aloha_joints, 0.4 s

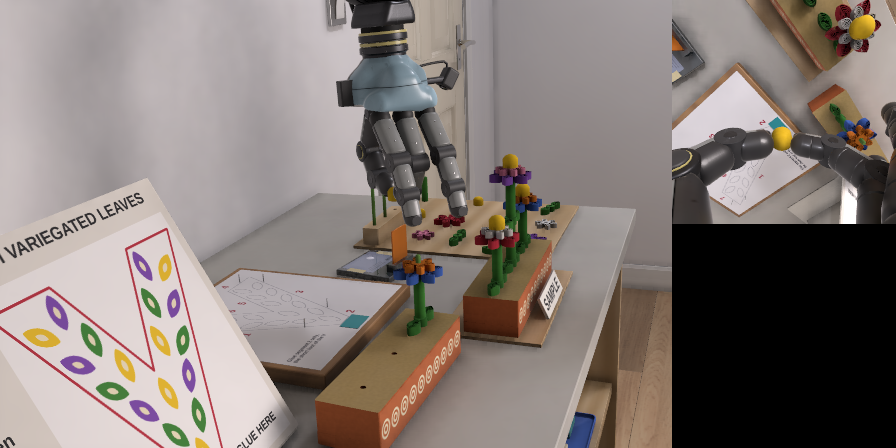R joints -17 47 37 97 -31 48 -74, 561 481 179, -5 3 -100, -77 64 6, 14, tips 0 -22 158, 30 101 173, 0 16 160, -30 100 173. Torso joints 579. Camera 167 1375 442, 46 -84 -29, -89 -46 -7
[-0.292, 0.814, 0.643, 1.701, -0.547, 0.831, -1.286, 0.09, 0.000, -0.022, 0.158, 0.030, 0.101, 0.173, 0.000, 0.016, 0.160, -0.030, 0.100, 0.173, 0.579]

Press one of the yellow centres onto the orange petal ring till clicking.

[-0.413, 0.883, 0.685, 1.596, -0.591, 0.900, -1.379, 0.00, 0.000, -0.018, 0.157, 0.030, 0.101, 0.173, 0.000, 0.011, 0.158, -0.030, 0.100, 0.173, 0.579]
